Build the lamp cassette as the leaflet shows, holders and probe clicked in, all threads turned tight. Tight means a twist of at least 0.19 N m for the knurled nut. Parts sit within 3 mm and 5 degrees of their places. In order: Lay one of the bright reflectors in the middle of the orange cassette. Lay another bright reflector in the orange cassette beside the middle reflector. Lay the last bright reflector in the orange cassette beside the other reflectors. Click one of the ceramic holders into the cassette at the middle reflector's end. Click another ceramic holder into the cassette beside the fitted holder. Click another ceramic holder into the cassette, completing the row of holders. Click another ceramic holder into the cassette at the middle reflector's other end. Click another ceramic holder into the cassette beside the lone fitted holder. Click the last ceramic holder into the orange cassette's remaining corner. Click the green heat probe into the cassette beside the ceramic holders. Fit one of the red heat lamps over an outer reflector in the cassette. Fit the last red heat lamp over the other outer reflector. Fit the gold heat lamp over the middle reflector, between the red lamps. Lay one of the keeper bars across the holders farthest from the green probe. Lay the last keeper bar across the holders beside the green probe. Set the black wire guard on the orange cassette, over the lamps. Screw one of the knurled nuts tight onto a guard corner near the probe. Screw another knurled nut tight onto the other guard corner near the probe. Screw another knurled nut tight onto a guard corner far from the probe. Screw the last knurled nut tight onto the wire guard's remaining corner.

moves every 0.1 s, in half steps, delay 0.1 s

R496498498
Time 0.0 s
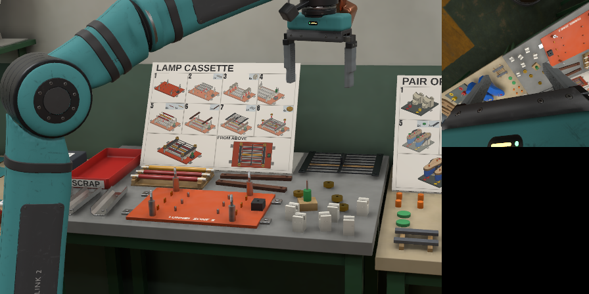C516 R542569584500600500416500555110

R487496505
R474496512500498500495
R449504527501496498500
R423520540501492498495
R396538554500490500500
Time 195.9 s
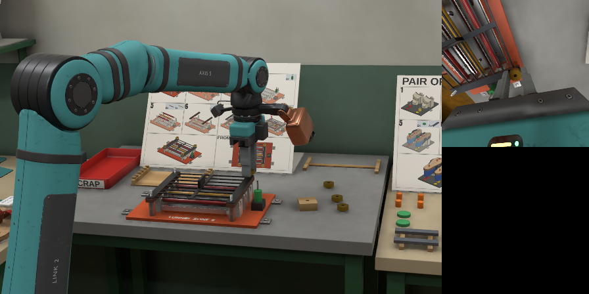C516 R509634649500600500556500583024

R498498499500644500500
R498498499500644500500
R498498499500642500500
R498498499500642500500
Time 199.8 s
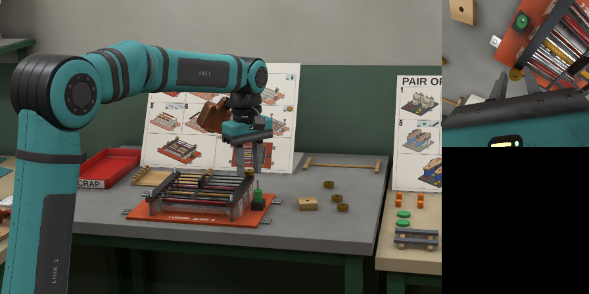C516 R509634649501600501426501433034

R500498500498350499500
R500498500498350499500
R498496499500358500500
R498496499500396500500
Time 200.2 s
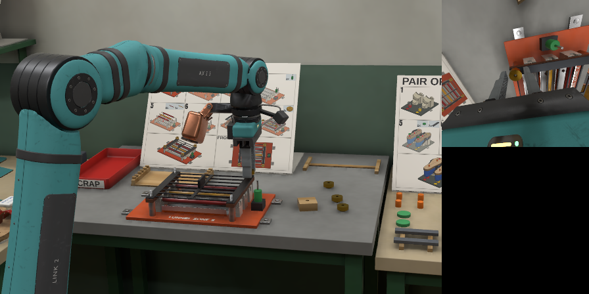C516 R509634649501600500499500400034

R499498497500440500500
R499498497
hold
hold
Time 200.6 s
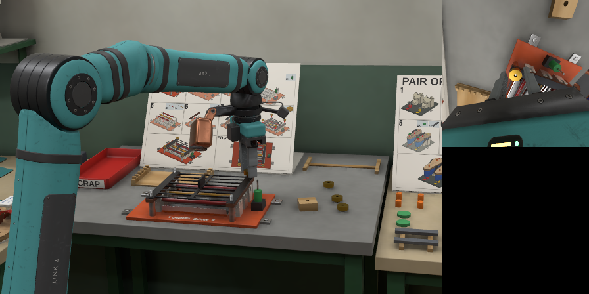C516 R509634649500600500534500406034

hold
R498498499500500500466
hold
hold
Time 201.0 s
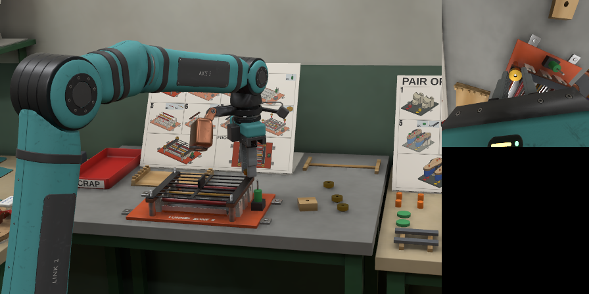C516 R509634649500600500534500406024

hold
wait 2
R498498499500544500500
R498498499500588500500
R498498499500626500500
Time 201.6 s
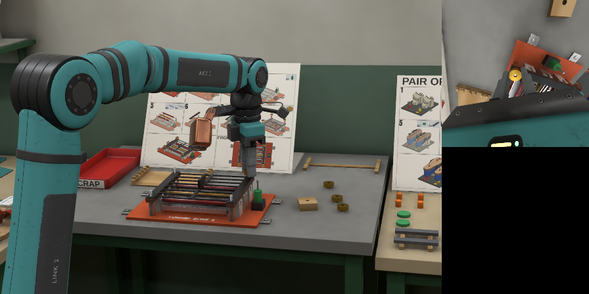C516 R509634649500600500517500402024

R498498499500638500500
R498496499500640500500
R498496499500642500500
R498496499502642501500
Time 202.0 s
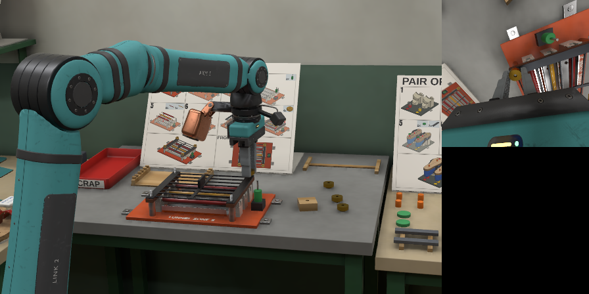C516 R509634649500600500453500412024

R498496499502644501500
R498496499503644499500
R498496499501644498500
R498496499501642498500
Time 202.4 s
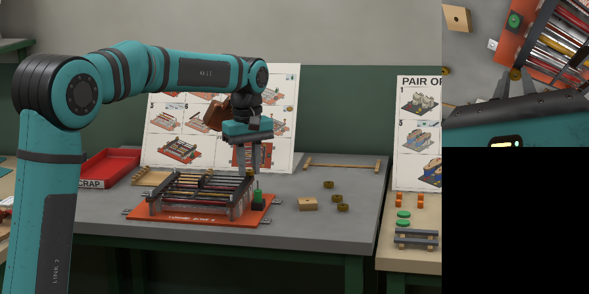C516 R509634649500600500402500481024

R498496499500642500500
R498496499501642498500
R498496499501642498500
R498496499501642498500
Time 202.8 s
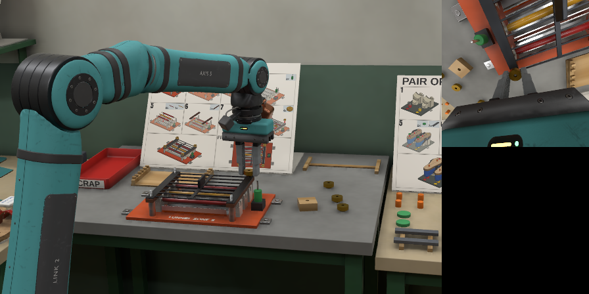C516 R509634649500600500412500547024

R498496499501644498500
R498496499500644500500
R498496499500644500500
R498496499500642500500
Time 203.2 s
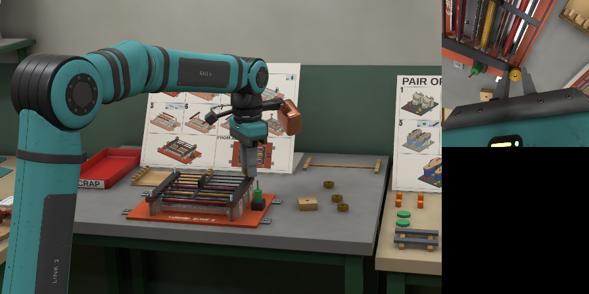C516 R509634649500600500471500596024

R498496499500642500500
R498496499500642500500
R498496499500644500500
R498496499500644500500
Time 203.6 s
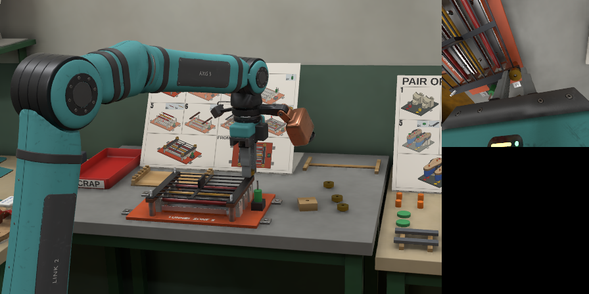C516 R509634649500600500555500583024

R498496499500644500500
R498496499500642500500
R498496499500642500500
R498496499500642500500
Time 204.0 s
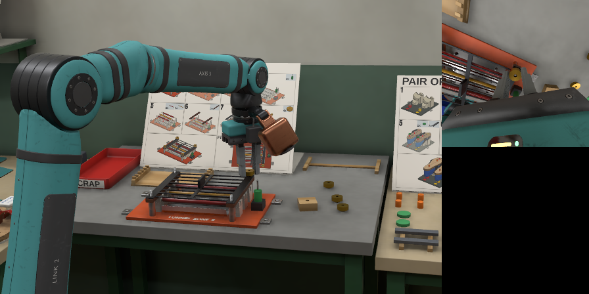C516 R509634649500600500598500520024

R498496499500636500500
R498496499500600500500
hold
hold
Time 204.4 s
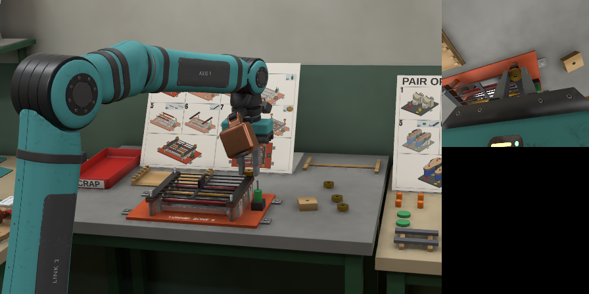C516 R509634649500600500592500460024

R498496499500506500510
hold
hold
hold
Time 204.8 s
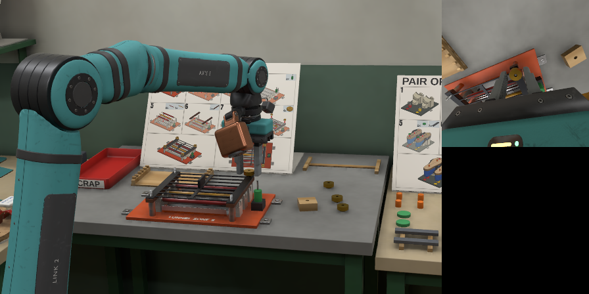C516 R509634649500600500590500457034

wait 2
R500498500500484500500
R500498500500464500500
R500500500500426500500
R499498497500392500500
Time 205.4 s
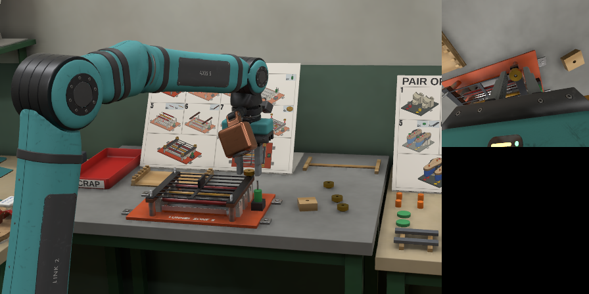C516 R509634649500600500596500472034

R499498497500366500500
R499498497500354500500
R498498499500350500500
R498498499500350500500
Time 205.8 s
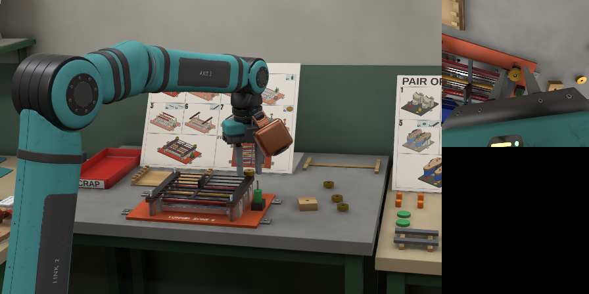C516 R509634649500600500589500546034

R498498499500350500500
R499498497501350498500
R499498497503350499500
R499496497502350501500
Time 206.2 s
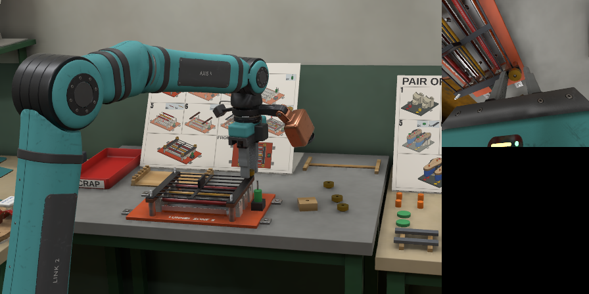C516 R509635649500600499536501593034

R498496499500350500500
R498496499500350500500
R498498499500350500500
R499498497500350500500
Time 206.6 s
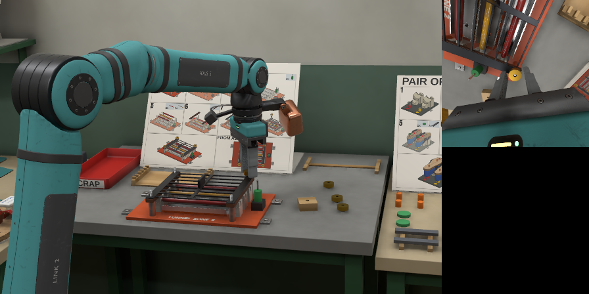C516 R509634649500600499447501585034

R499498497502350501500
R498498499502350501500
R498498499502350501500
R498498499500350500500
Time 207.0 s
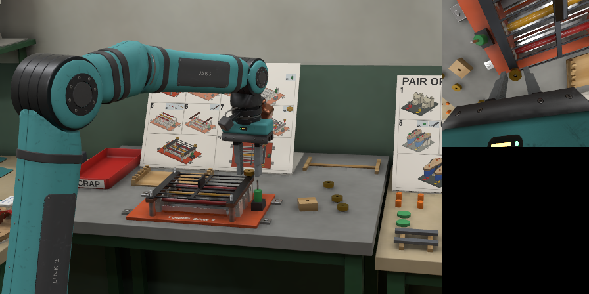C516 R509634649500600500404500529034

R499498497500352500500
R499496497500352500500
R499496497500350500500
R500496500500350500500
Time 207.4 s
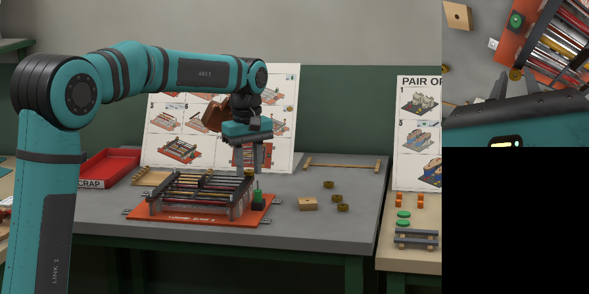C516 R509634649501600500419501441034

R500498500498350499500
R500498500498350499500
R498498499497350501500
R499498497497358501500
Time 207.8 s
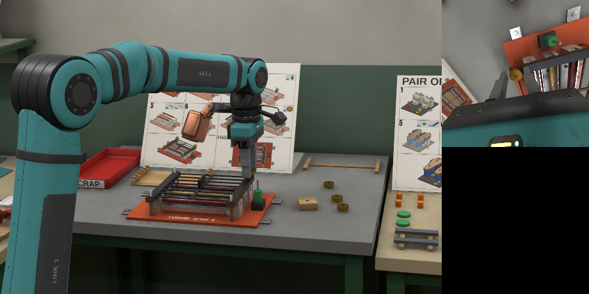C516 R509634649501600500478501402034

R499498497499396502500
R499498497500440500500
hold
hold
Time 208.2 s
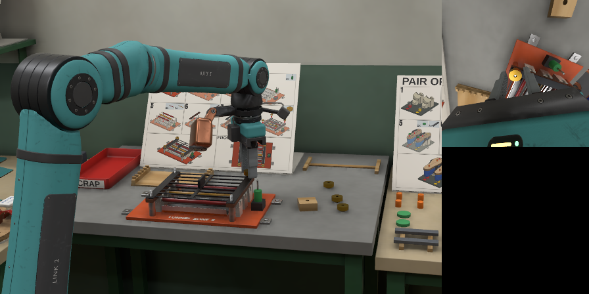C516 R509634649500600500534500406034

hold
hold
R498498499500500500466
hold
hold
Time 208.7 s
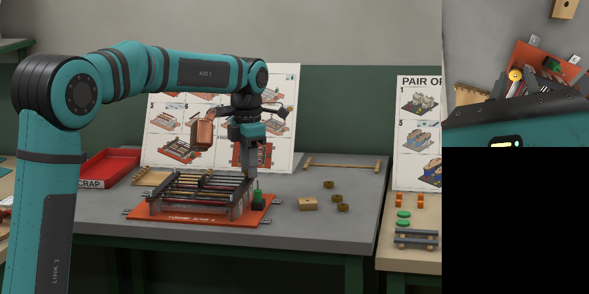C516 R509634649500600500534500406024

hold
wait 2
R498498499500544500500
R498498499500588500500
R498498499500626500500
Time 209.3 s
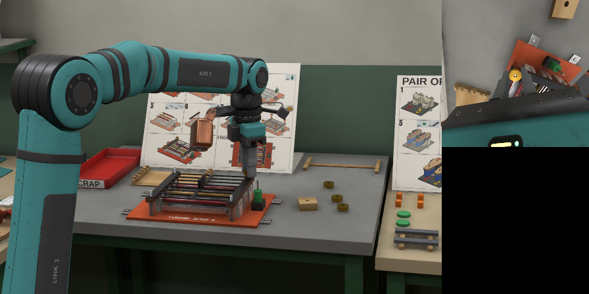C516 R509634649500600500525500403024

R498498499500638500500
R498496499500642500500
R498496499500642500500
R498496499500642500500
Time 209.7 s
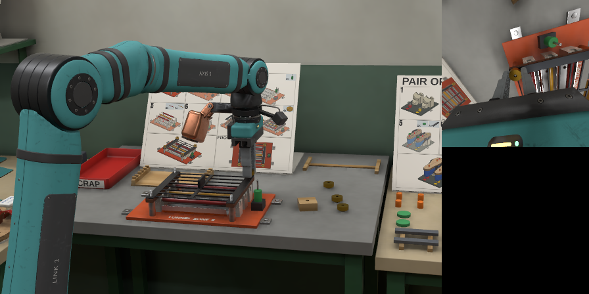C516 R509634649500600500453500412024

R498496499501642498500
R498496499501642498500
R498496499501644498500
R498496499503644499500
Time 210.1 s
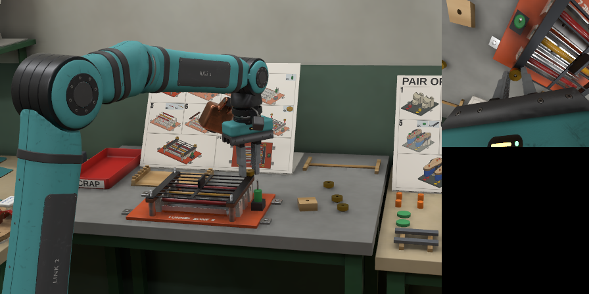C516 R509634649500600499404500471024

R498496499503644499500
R498496499501642498500
R498496499501642498500
R498496499500642500500
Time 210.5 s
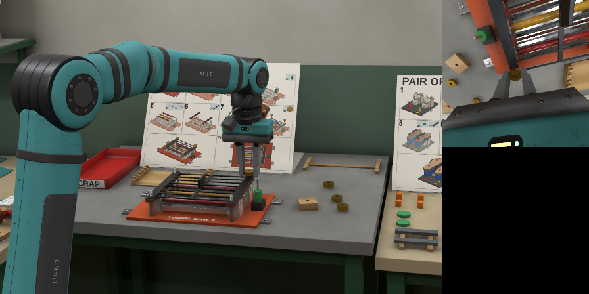C516 R509635649500600500412500547024

R498496499501642498500
R498496499500644500500
R498496499500644500500
R498496499500644500500
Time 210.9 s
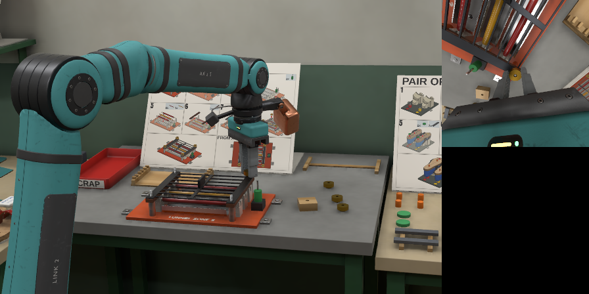C516 R509635649500600500471500596023

R498496499500642500500
R498496499500642500500
R498496499500642500500
R498496499500642500500
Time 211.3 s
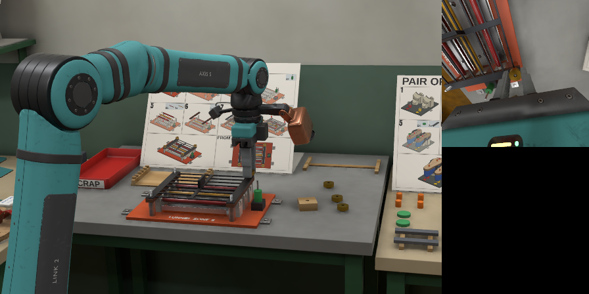C516 R509635649500600500547500588023

R498496499500644500500
R498496499500644500500
R498496499500644500500
R498496499500642500500
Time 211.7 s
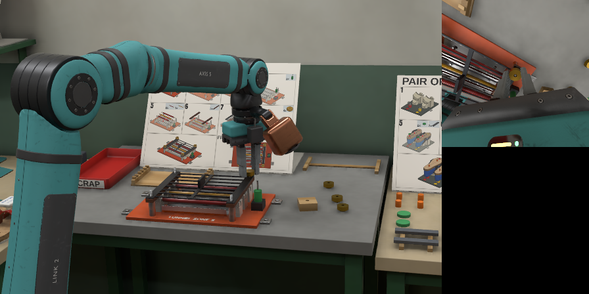C516 R509635649500600500596500529023

R498496499500636500500
R498496499500598500500
R498496499500556500500
hold
